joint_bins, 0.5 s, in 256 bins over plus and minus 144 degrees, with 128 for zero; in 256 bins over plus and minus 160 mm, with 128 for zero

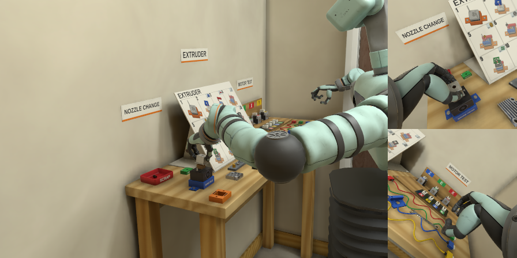R joints -24 54 81 73 128 -94 -15, 217 -744 132, 43 5 -90, 89 -21 41, 12, tips 15 22 91, 15 56 92, 5 37 62. L joints 73 60 -55 109 75 -56 77, 575 74 88, 0 -45 -89, -96 26 -12, 21, tips 13 -22 104, 17 -55 105, 3 -56 105. Torso joints 165. Base. Camera 295 1050 404, 29 -93 -22, -96 -29 -4

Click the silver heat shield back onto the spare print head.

128 128 128 128 128 128 128 37 128 128 128 128 128 128 128 128 128 127 128 128 128 127 129 127 19 128 128 128 128 128 128 128 128 128 128 128 128 128
